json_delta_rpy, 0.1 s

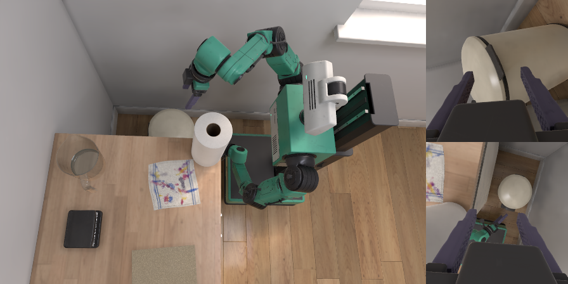R 469 -22 1062, 24 3 -97, 15 -99 0, 58. L 351 -115 393, 65 -54 -53, -41 34 -85, 67. Camera 479 402 1933, -10 -30 -95, -99 -1 10

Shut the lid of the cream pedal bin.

{"left": {"position": {"x": -2.5, "y": 2.7, "z": 2.4}}}
